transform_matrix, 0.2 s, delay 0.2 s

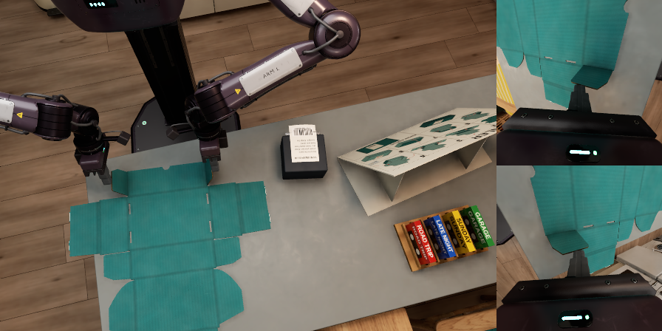R 393 -151 81, 43 -2 -90, 90 0 43, 0. L 395 144 82, 43 2 -90, -90 1 -43, 0. Base. Camera 741 189 1075, -32 4 -95, 13 99 0
right matrix: 0.006 0.902 0.431 0.393 1.000 0.004 -0.022 -0.151 -0.022 0.431 -0.902 0.081; gripper: 0.000
left matrix: 0.000 -0.904 0.428 0.395 -1.000 0.009 0.020 0.144 -0.022 -0.428 -0.904 0.082; gripper: 0.000
base: 0.000 0.000 0.000

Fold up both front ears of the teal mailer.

right matrix: 0.001 0.907 0.422 0.391 0.999 -0.017 0.034 -0.117 0.038 0.422 -0.906 0.064
left matrix: 0.000 -0.905 0.425 0.393 -0.999 -0.014 -0.029 0.110 0.032 -0.424 -0.905 0.065
